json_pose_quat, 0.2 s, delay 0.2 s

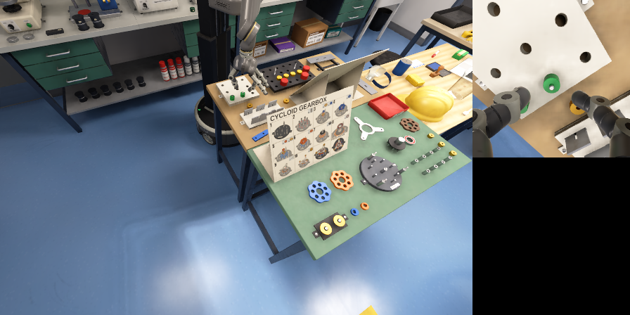R 383 -343 903, 0 0 -100, 92 39 0, 51, tips 0 -38 176, 30 125 157, 0 36 178, -30 124 157. Base. Camera 852 -1098 1588, -29 45 -84, 81 59 4
{"arm": {"position": [0.383, -0.343, 0.903], "rotation": [0.000, -0.553, -0.833, 0.001], "gripper": 0.051, "thumb": [0.000, -0.038, 0.176], "index": [0.030, 0.125, 0.157], "middle": [0.000, 0.036, 0.178], "ring": [-0.030, 0.124, 0.157]}, "base": [0.000, 0.000, 0.000]}

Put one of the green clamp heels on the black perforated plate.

{"arm": {"position": [0.383, -0.341, 0.888], "rotation": [0.001, -0.556, -0.831, 0.000], "gripper": 0.039, "thumb": [0.000, -0.032, 0.176], "index": [0.030, 0.124, 0.157], "middle": [0.000, 0.029, 0.178], "ring": [-0.030, 0.124, 0.158]}}
